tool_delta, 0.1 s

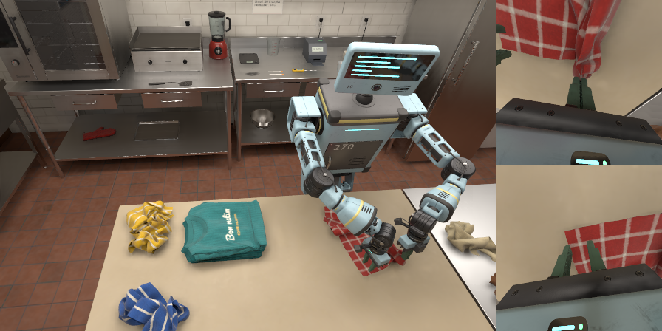R 536 1142 670, 0 100 -1, -34 1 94, 30. L 689 1106 691, 1 100 -9, 95 2 31, 2. Base. Camera 2004, 2 67 75, 100 -3 0

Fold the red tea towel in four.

R501500506500500501500 L500500500500500500498 B500500500
